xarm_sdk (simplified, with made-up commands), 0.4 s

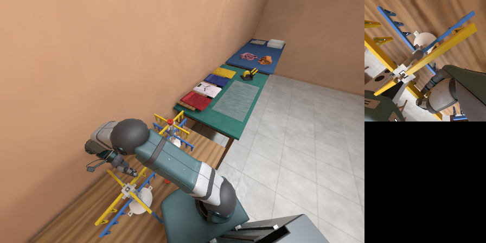R 285 286 265, -72 -70 -5, 11 -3 -99, 2, tips 15 35 124, 16 59 125, 6 45 63. Base. Head -20 48. Camera 14 146 881, 63 -23 -74, -34 -94 0
arm.set_servo_cartesian([285.4, 285.5, 265.0, -93.1, 5.6, 133.9])
arm.set_gripper_position(20)
arm.move_thumb(14.8, 35.0, 124.2)
arm.move_index(15.8, 59.5, 125.3)
arm.move_middle(6.4, 45.2, 62.6)
base.move(0.0, 0.0, 0.0)
head.move(-20.1, 47.5)

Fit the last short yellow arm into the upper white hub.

arm.set_servo_cartesian([285.4, 285.7, 259.9, -93.2, 5.8, 134.0])
arm.set_gripper_position(0)
arm.move_thumb(15.6, 39.9, 122.7)
arm.move_index(16.3, 53.8, 123.7)
arm.move_middle(6.4, 45.3, 62.6)
head.move(-20.0, 47.5)
